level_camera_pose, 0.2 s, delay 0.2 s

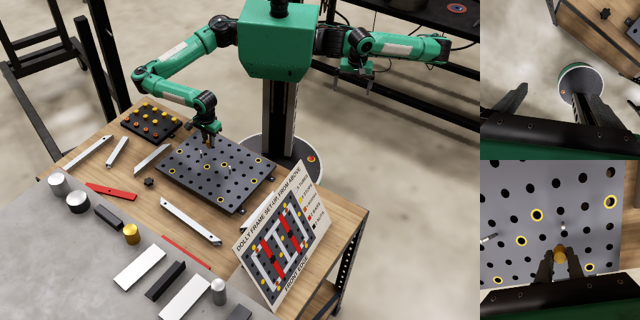R -161 1303 1304, -1 100 -1, -81 0 59, 23. L 390 1080 1345, 0 100 0, -98 0 22, 110. Base. Camera 1411, -2 74 68, 100 3 0
R460826576499600499419500559023 L597770586500600500402500522110 B500500500

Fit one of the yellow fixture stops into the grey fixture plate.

R479826560500600499419501559000
